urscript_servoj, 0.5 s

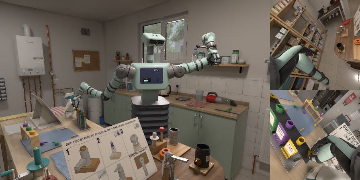R joints -20 28 122 75 80 -121 -27, -192 -685 155, 0 0 -100, 70 -71 0, 12, tips 11 27 104, 18 51 105, 3 53 105. L joints -7 104 50 118 137 -108 72, 317 370 560, 0 0 -100, -100 0 0, 81, tips 13 10 103, 18 -89 104, 3 -90 105. Torso joints 455. Base. Camera 1360 -246 571, -98 9 -17, 9 100 -1
servoj([-0.3519, 0.4843, 2.1370, 1.3062, 1.3989, -2.1186, -0.4799]) # right
rq_move(217) # right
set_thumb([0.011, 0.027, 0.104]) # right
set_index([0.018, 0.051, 0.105]) # right
set_middle([0.003, 0.053, 0.105]) # right
servoj([-0.1244, 1.8133, 0.8761, 2.0658, 2.3934, -1.8907, 1.2510]) # left
rq_move(0) # left
set_thumb([0.013, 0.010, 0.103]) # left
set_index([0.018, -0.089, 0.104]) # left
set_middle([0.003, -0.090, 0.105]) # left
set_torso([0.455])
set_base([0.000, 0.000, 0.0000])

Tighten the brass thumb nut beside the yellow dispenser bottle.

servoj([-0.0175, 0.3855, 2.1481, 1.6809, 0.4447, -1.6658, 0.2739]) # right
rq_move(213) # right
set_thumb([0.013, 0.026, 0.105]) # right
set_index([0.018, 0.052, 0.106]) # right
set_middle([0.003, 0.052, 0.105]) # right
servoj([-0.1220, 1.8249, 0.8800, 2.0675, 2.4009, -1.8908, 1.2605]) # left
set_torso([0.453])
set_base([0.000, 0.000, -0.0002])
